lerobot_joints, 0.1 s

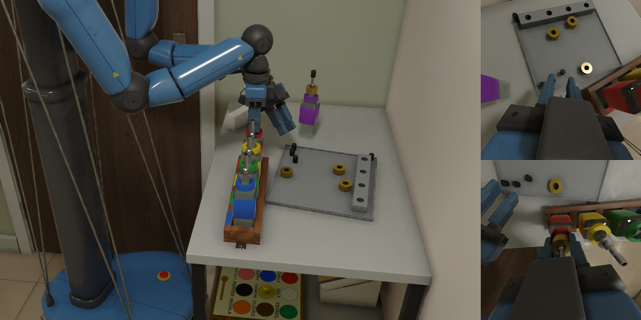R joints -38 17 97 0 -114 19, 431 58 163, 0 0 -100, 33 -94 0, 33. L joints 6 -13 109 23 -60 -35, 490 183 97, 61 -27 -74, -41 -91 0, 26. Torso joints 825. Base. Camera 771 -1067 807, -27 80 -54, 94 33 2
{"right_j1.pos": -38.0, "right_j2.pos": 16.7, "right_j3.pos": 97.0, "right_j4.pos": -0.2, "right_j5.pos": -113.8, "right_j6.pos": 18.7, "right_grip.pos": 35, "left_j1.pos": 5.8, "left_j2.pos": -12.9, "left_j3.pos": 108.8, "left_j4.pos": 22.6, "left_j5.pos": -60.0, "left_j6.pos": -35.2, "left_grip.pos": 27, "t1.pos": 825.1, "forward.pos": 0.0, "left.pos": 0.0, "turn_left.pos": 0.0}

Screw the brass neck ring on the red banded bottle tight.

{"right_j1.pos": -37.9, "right_j2.pos": 16.7, "right_j3.pos": 97.0, "right_j4.pos": 0.2, "right_j5.pos": -113.6, "right_j6.pos": 19.2, "right_grip.pos": 48, "left_j1.pos": 5.9, "left_j2.pos": -12.9, "left_j3.pos": 108.8, "left_j4.pos": 22.6, "left_j5.pos": -60.0, "left_j6.pos": -35.2, "left_grip.pos": 27, "t1.pos": 825.0, "forward.pos": 0.1, "left.pos": 0.2, "turn_left.pos": 0.0}
